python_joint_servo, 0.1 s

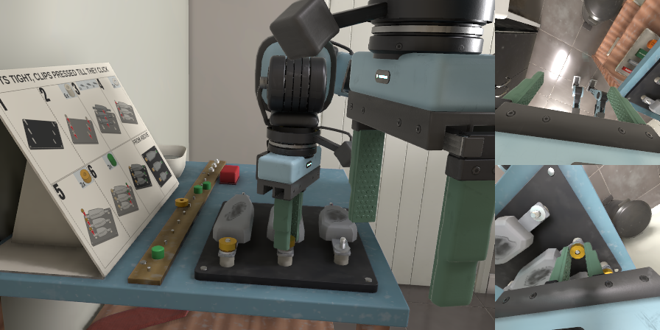R joints 138 27 -97 104 100 -86 112, 490 -87 53, 0 0 -100, 59 81 0, 24. L joints 146 43 -86 103 109 -104 63, 492 207 182, 0 0 -100, 0 -100 0, 110. Torso joints 275. Base. Camera 640 464 303, -16 -95 -25, -99 15 3
right.servo_j([2.404, 0.475, -1.688, 1.823, 1.753, -1.509, 1.962])
right.gripper.move(0.024)
left.servo_j([2.541, 0.749, -1.493, 1.793, 1.905, -1.820, 1.098])
left.gripper.move(0.110)
torso.move(0.275)
base.move(0.000, 0.000, 0.000)

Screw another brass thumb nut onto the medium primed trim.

right.servo_j([2.438, 0.472, -1.723, 1.821, 1.778, -1.484, 2.429])
right.gripper.move(0.000)
left.servo_j([2.546, 0.748, -1.490, 1.790, 1.908, -1.824, 1.097])
torso.move(0.273)
